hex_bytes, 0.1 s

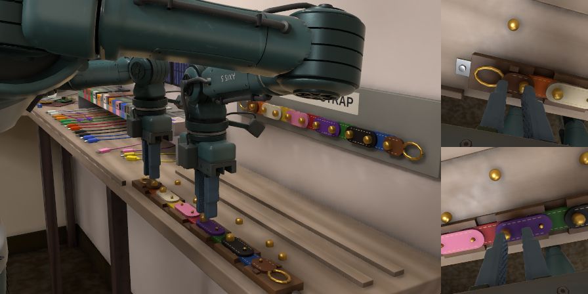R -24 322 831, -1 100 0, 50 1 -87, 18. L -142 322 1038, -1 100 0, 50 1 -87, 18. Base. Camera 359, 0 25 97, 100 0 0

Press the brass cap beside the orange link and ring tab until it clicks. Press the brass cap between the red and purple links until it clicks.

7FB808823800800800D6880580981A800800800D60800800800
